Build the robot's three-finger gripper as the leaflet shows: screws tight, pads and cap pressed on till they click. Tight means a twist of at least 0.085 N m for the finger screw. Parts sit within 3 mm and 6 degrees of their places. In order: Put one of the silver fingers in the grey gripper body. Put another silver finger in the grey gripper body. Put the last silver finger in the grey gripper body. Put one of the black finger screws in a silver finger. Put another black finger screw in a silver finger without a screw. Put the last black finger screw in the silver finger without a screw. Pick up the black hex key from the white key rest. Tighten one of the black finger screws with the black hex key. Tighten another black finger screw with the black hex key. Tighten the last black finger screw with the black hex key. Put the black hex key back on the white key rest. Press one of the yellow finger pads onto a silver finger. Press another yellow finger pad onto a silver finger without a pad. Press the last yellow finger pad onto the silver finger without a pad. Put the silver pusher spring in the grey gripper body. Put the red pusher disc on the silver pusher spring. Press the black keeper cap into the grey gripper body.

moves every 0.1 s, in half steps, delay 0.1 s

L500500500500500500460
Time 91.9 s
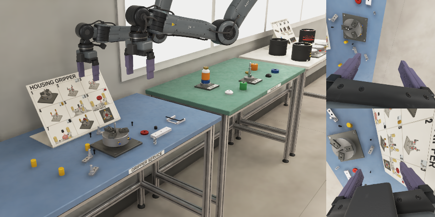C521 R416613646500600500423500564094e494568691 L482589569500600500577500436094e563554601

R510492498495504505500 L500500500500500500460
R523480494489508513500 L500500500500500500460
R543468491482512521500
R554456487474518529500 L500500500500500500462
R556452486472520529500
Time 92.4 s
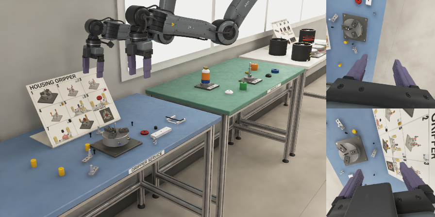C521 R423608644487599490428498569094e503570695 L482589569500600500577500436057e563554601

R552456487473518525500
R541464490478514520500
R529476493483508514500
R514486497490504509500 L500500500
R506494499
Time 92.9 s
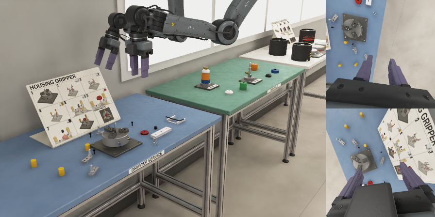C521 R434598641466590474438499579094e521571709 L482589569500600500577500436041e563554601

hold
hold
hold
B500500497
B501500491
B502499482
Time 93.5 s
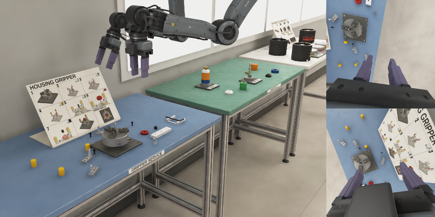C521 R435598642465590473439500579094e523570710 L482589569500600500577500436041e563554601

B503499472
B504499462
B505499454
B506498447
B507497441
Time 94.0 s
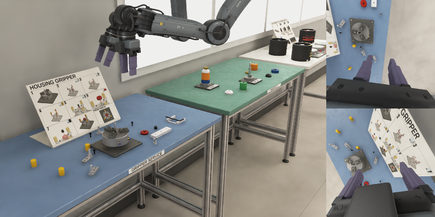C521 R430598657462590478449500586094e526570714 L469589579500600500569500427041e553554601

B508497435
B508498430
B508498426
B508497422
B508497421
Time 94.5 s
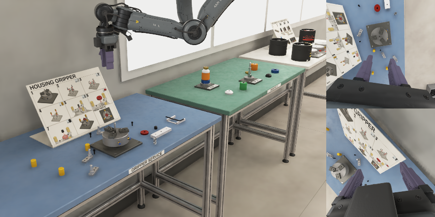C521 R427598690458590488472500596094e535570721 L444589605500600500548500412041e532554605

B509497421
B509497421
B509497422
B508497425
B507497429
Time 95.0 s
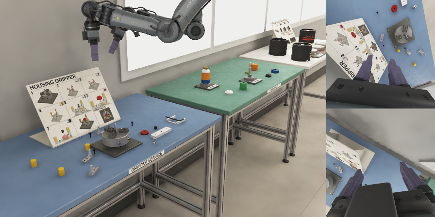C521 R435598729456590501502500600094e547570726 L426589643500600500519500402041e509554617

B507497434
B507498440
B506498447
B505498453
B504499461
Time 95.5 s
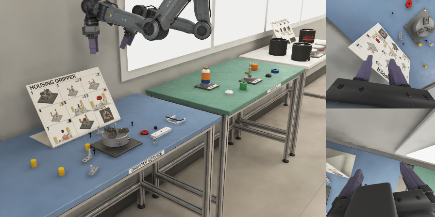C521 R449598758458590511526500596094e557570728 L419589676500600500495500400041e494554631

B503499470
B502499480
B502500489
hold
hold
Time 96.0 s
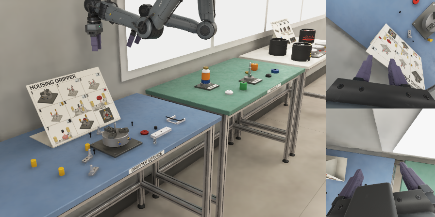C521 R457598769459590516536500593094e562570728 L419589691500600500485500401041e489554638

hold
hold
hold
L501518487506498509500
L502540473513494518500
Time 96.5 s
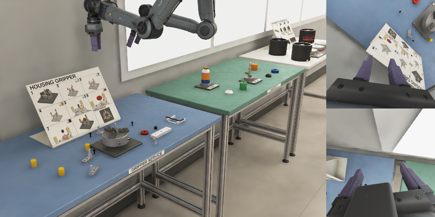C521 R457598769459590516536500593094e562570728 L419589691500600500485500401041e489554638

L506560457513492521500
L506570449514490523500
L508578442514490523500
L509582438514488523500
L507584436514488523500
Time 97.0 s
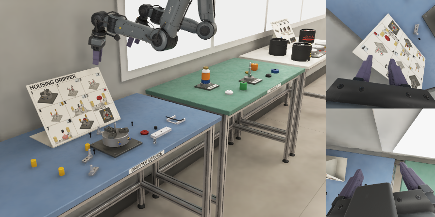C521 R457598769459590516536500593094e561570728 L420605679480597512491510401041e507566626

L509584438512488522500
L511584437505488513500
L513584435501488504500
L514584433496488493500
L520588431491488482500
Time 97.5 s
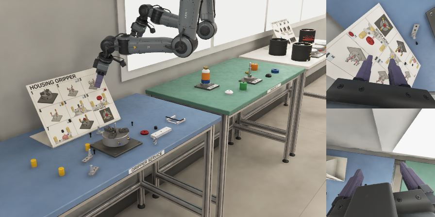C521 R457598769459590516536500593094e562570728 L423628661465592516501517402041e527570624

L518586432490488476500
L519582434489488474500
L520574439489490472500
L518562448491492471500
L512544464492494475500
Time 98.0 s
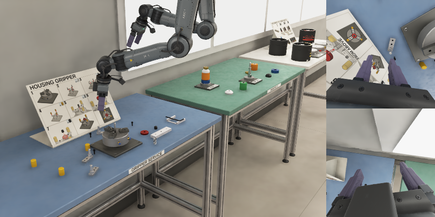C521 R457598769459590516536500593094e562570728 L428652643485599505514507401041e520570621

L509528477495496481500
L505514488497498488500
hold
hold
hold
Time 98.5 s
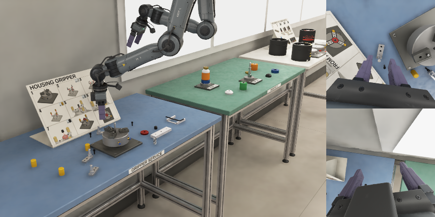C521 R457598769459590516536500593094e562570728 L430659637500600500518500402041e511568621

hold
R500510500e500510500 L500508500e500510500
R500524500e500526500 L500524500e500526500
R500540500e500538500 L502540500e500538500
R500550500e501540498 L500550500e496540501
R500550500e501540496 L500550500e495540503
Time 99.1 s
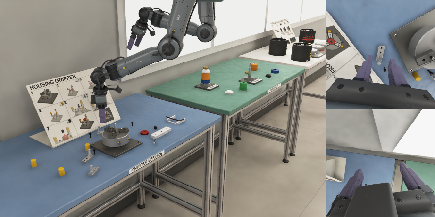C521 R457603769459590516536500593094e562575728 L430664637500600500518500402041e511573621

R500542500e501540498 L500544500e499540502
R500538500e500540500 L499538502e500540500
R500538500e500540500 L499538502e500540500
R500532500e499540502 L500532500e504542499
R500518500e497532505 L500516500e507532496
